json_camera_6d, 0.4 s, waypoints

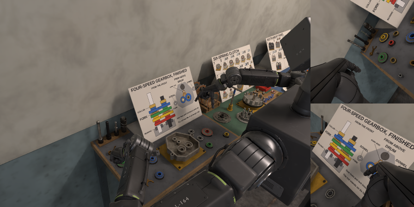R 256 -2 1172, -18 92 35, -79 -35 51, 61, tips 13 -11 103, 13 89 104, 5 37 63, -8 34 56, -18 33 50. L -128 239 846, -24 86 45, 50 51 -70, 61, tips 13 11 103, 13 -89 104, 5 -37 63, -8 -34 56, -18 -33 50. Base. Camera 825, 3 -82 -57
{"right": {"position": [0.256, -0.002, 1.172], "rotation": [-0.588, 0.184, -0.788, -0.788, -0.352, 0.506], "gripper": 0.061, "thumb": [0.013, -0.011, 0.103], "index": [0.013, 0.089, 0.104], "middle": [0.005, 0.037, 0.063], "ring": [-0.008, 0.034, 0.056], "little": [-0.018, 0.033, 0.050]}, "left": {"position": [-0.128, 0.239, 0.846], "rotation": [0.833, -0.058, 0.550, 0.500, 0.505, -0.704], "gripper": 0.061, "thumb": [0.013, 0.011, 0.103], "index": [0.013, -0.089, 0.104], "middle": [0.005, -0.037, 0.063], "ring": [-0.008, -0.034, 0.056], "little": [-0.018, -0.033, 0.050]}, "base": [0.000, 0.000, 0.000]}

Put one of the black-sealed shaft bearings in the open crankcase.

{"right": {"position": [0.203, 0.039, 1.150], "rotation": [-0.482, 0.262, -0.836, -0.862, -0.311, 0.400], "gripper": 0.061, "thumb": [0.013, -0.010, 0.103], "index": [0.014, 0.089, 0.104], "middle": [0.005, 0.036, 0.063], "ring": [-0.008, 0.034, 0.055], "little": [-0.018, 0.033, 0.050]}, "left": {"position": [-0.128, 0.239, 0.845], "rotation": [0.833, -0.059, 0.550, 0.499, 0.506, -0.703], "gripper": 0.060, "thumb": [0.013, 0.010, 0.103], "index": [0.013, -0.089, 0.104], "middle": [0.005, -0.036, 0.063], "ring": [-0.008, -0.034, 0.055], "little": [-0.018, -0.032, 0.050]}, "base": [0.000, 0.000, 0.000]}
